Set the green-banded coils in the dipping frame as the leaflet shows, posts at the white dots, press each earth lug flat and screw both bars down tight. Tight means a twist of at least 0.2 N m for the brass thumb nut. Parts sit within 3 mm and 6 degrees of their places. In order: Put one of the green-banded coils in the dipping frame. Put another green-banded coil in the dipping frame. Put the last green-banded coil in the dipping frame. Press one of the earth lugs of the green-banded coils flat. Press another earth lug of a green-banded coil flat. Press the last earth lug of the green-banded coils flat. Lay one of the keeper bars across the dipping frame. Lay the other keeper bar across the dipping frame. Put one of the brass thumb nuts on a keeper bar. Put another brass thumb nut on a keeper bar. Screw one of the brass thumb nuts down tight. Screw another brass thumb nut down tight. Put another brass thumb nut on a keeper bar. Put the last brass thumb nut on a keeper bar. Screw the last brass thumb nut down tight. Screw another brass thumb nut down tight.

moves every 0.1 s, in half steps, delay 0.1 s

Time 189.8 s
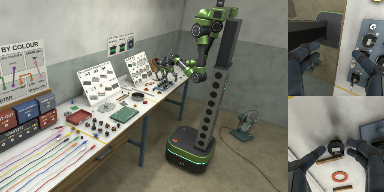C527 R565726811500600500574500432043t500469645i512530646m488530647e664663791 L589704748530594483419534547066t500542646i512459647m488459647e635662680

hold
R502500499
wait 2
Rt500508500i500492500m500492500 L500500500500502500500
R500500500500502500500t500512500i500489500m500488500
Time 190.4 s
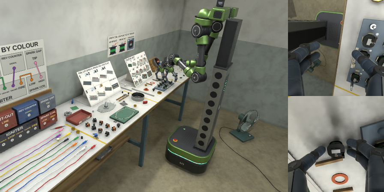C527 R565726811500600500573500432043t500469645i512530646m488530647e664663791 L589704748530594483419534547066t500542646i512459647m488459647e635662680

Rt500512500i500489500m500488500
Rt500501500i500499500m500499500 L502500499500502500500
R502498499t500504498i500498499m500497498
Rt500509496i500495498m500493497
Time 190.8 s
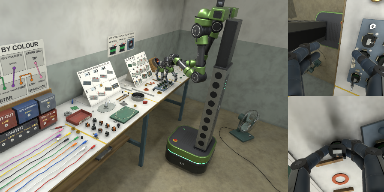C527 R565727811500600500573500432024t500479646i512520647m488521647e664662791 L589704748530594483419534548066t500542646i512459647m488459647e635662680

Rt500511495i500492497m500491497
Rt500508497i500493498
R502492499t500508498i500493499m500490498
R502484499i500493498
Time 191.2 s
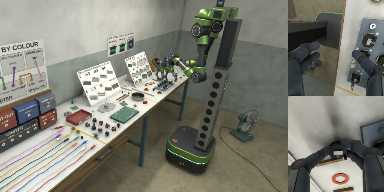C527 R565726811500600500573500432018t500483643i512518645m488520646e664663791 L589704748530594483419534548066t500542646i512459647m488459647e635662680

R502466499
R501448502500498500500t500509497i500493498m500490497
R493432509
R484426521
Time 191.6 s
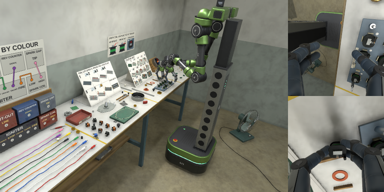C527 R565723811500600500573500432018t500483644i512517645m488518646e664663791 L589704748530594483419534548066t500542646i512459647m488459647e635662680

R472434534
R465452543
R465472543
R471488536
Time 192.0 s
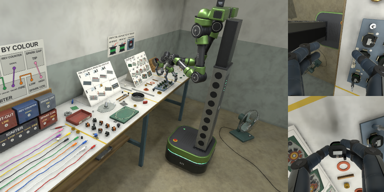C527 R562713815500600500573500432018t500483644i512517646m488518646e660662792 L589704748530594483419534548066t500542646i512459647m488459647e635662680

R481496524
L502498499
hold
hold
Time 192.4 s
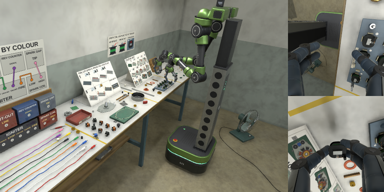C527 R558711820500600500573500432018t500483644i512517646m488518646e656660794 L589704748530594483419534548066t500542646i512459647m488459647e635662680

hold
hold
hold
L503500501
hold
L503498501
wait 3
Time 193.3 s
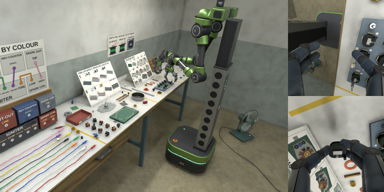C527 R558711820500600500573500432018t500483644i512517646m488518646e656660794 L589704748530594483419534548066t500542646i512459647m488459647e635662680

R502508499
R502520499
R501538497
R501554497
R501560497
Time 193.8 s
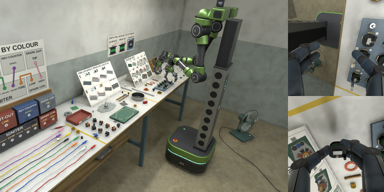C527 R558715820500600500573500432018t500483644i512517646m488518646e656660794 L589704749530594483419534548066t500542646i512459647m488459647e635662680

R501560497
R501550497
R502538499
R502526499
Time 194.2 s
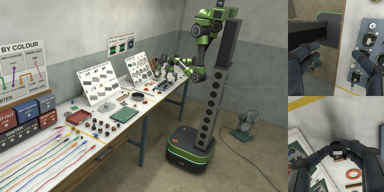C527 R557724819500600500573500432018t500483644i512517646m488518646e655660794 L589704749530594483419534548066t500542646i512459647m488459647e635662680

R502516499
hold
hold
hold
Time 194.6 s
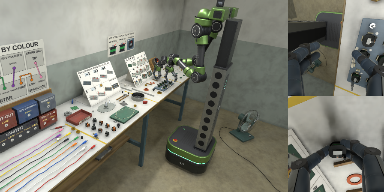C527 R557727819500600500573500432018t500483644i512517646m488518646e655660794 L589704749530594483419534548066t500542646i512459647m488459647e635662680

hold
Rt500504499i500496499m500495499 L490498508
Rt500500501i500499500m500499500 L474498516
Rt500499500i500502500m500501500 L450498531
Rt500498500i500503500m500503500 L429498543
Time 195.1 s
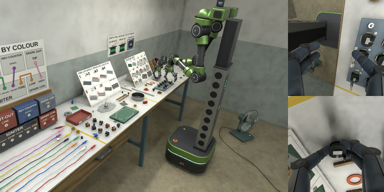C527 R557727819500600500573500432019t500482645i512517646m488519646e655660794 L588704749530594483419534548066t500542646i512459647m488459647e634663681

Rt500497499i500504500m500504500 L413498553
R502496499t500491500i500509500m500508500 L408498557
R502492499t500490501i500510501m500509500 L422500548
R502486499t500492501 L441500537
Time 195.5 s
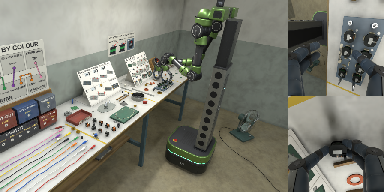C527 R557727819500600500573500432028t500477644i512522646m488524647e655660794 L576704757530594482419535548066t500542646i512459647m488459647e626664693

R502470499 L467500521
R502454499t500498500i500502500
R502434499500506500500
R504424499500514500500i500501500 L500498500
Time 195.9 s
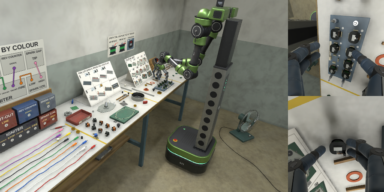C527 R557724819500600500573500432043t500469645i512529647m488530647e656660794 L568704761530594482419535548066t500542646i512459647m488459647e621664699

R502428499500534500500
R504440499500558500500
R503460497500586500500
R503478497499606498500
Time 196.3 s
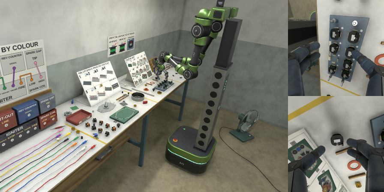C527 R558712819500600500559500419044t500469645i512530647m488530647e653660793 L568704761530594482419534548066t500542646i512459647m488459647e621664699

R502488495500622500500
R503494497500628500500
R503496497502632499500
R502496499500632500500
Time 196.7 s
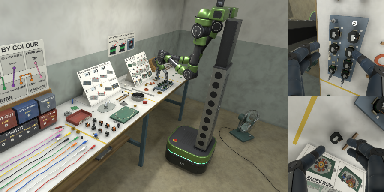C527 R558710819499600499499499400044t500469645i512530647m488530647e643656793 L568704761530594483419534548066t500542646i512459647m488459647e621664699

R490496502498626507500
R474496505497620520500
R455496510493614534500
R443496512491614544500
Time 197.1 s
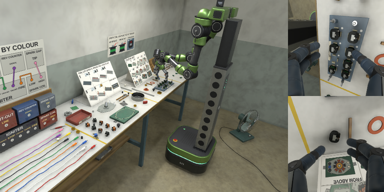C527 R556710819495600500443497418044t500469645i512530647m488530647e635652795 L568704761530594483419534548066t500542646i512459647m488459647e621664699

R443496512484618549500
R451498512479624546500
R465498509471628538500
R479496506468630529500
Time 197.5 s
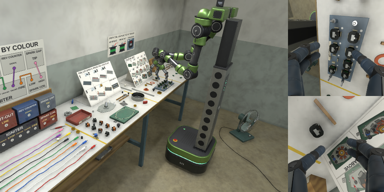C527 R547710820472596503409474467044t500469645i512530647m488530647e632650798 L568704761530594483419534548066t500542646i512459647m488459647e621664699

R498496501463632516500
R513498495461632504500
R531498491458630490500
R544498486456628478500
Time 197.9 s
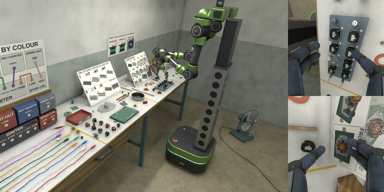C527 R544710821465593510415463538044t500469645i512530647m488530647e633650801 L568704761530594483419534548066t500542646i512459647m488459647e621664699

R560498484458622466500
R572498480462616461500
R568498482467614463500
R558498483476614470500
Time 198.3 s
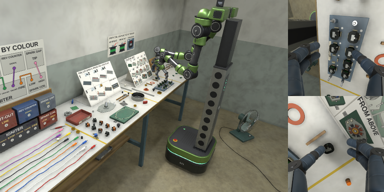C527 R554710818487599506462490592044t500469645i512530647m488531647e637652804 L568704761530594483419534548066t500542646i512459647m488459647e621664699

R538498488485620482500
R524498491490622491500
R514498493494620496500
R509498495496608499500
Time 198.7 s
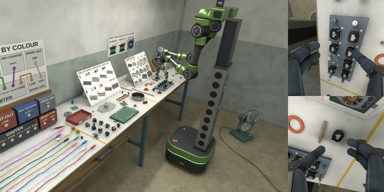C527 R560710817499600501516499599044t500469645i512530647m488531647e644655803 L568704761530594483419534548066t500542646i512459647m488459647e621664699

R504498494498584501500
R503498497501560502500
R501498497501536502500
hold
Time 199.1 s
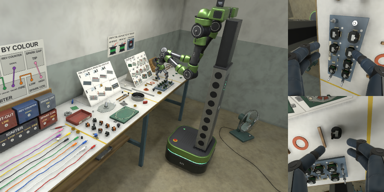C527 R561710816500600500562500578044t500469645i512530647m488531647e652659800 L568704761530594483419534548066t500542646i512459647m488459647e621664699

hold
hold
hold
R510496511 L498498518499490504500t500496500i500504500m500504500
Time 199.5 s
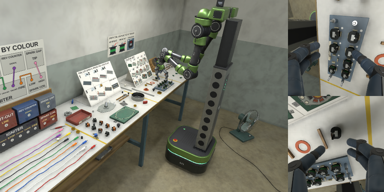C527 R560710816500600500568500573044t500469645i512530647m488531647e654659800 L568704761530594483419534548066t500542646i512459647m488459647e621664699

R521494528 L494498541498476511500t500488500i500512500m500512500
R538488556 L485496582494456519500t500488500i500512500m500512500
R551484581 L479496618493436528500t500498500i500501500m500501500
R567482607 L472496651493418532500t500494498i500505499m500505499
